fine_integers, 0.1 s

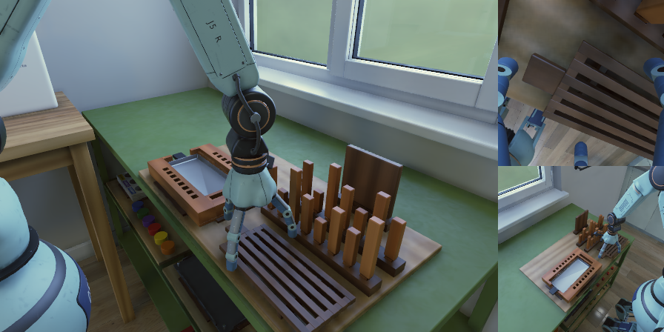R 353 -111 53, 0 0 -100, 0 -100 0, 142, tips 0 -81 147, 69 40 146, -70 40 146. Base. Camera 72 -510 466, 51 72 -47, 81 -58 -2
35302,-11096,5308,31404,-3,-6,14210,0,-8077,14687,6941,4008,14648,-7019,4042,14609,0,0,0

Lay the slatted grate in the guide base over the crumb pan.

35304,-11097,4208,31398,4,17,14210,0,-8070,14691,6973,4024,14636,-7012,4036,14617,0,-2,0
